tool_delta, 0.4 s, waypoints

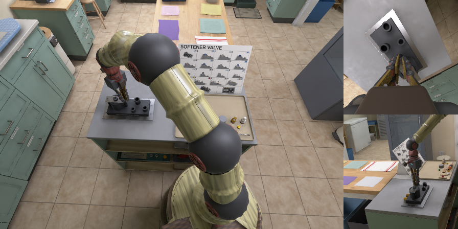R -263 738 550, 1 100 -1, -57 0 -82, 8. Camera 861, 0 86 52, 100 0 0

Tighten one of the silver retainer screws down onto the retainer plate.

R500500499500500497506
